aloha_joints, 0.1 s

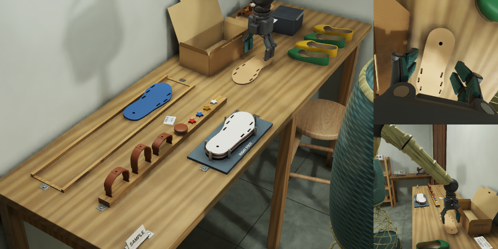R joints 150 45 -14 97 -43 -45 99, 641 -666 58, 0 -2 -100, -97 24 -1, 84. Torso joints 558. Base. Camera 41 1175 1080, 36 -73 -58, -90 -44 0
[2.624, 0.777, -0.241, 1.692, -0.754, -0.793, 1.724, 0.75, 0.558, 0.000, 0.000, 0.000]

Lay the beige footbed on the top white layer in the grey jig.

[2.612, 0.774, -0.242, 1.697, -0.759, -0.772, 1.731, 0.75, 0.558, 0.000, 0.000, 0.000]
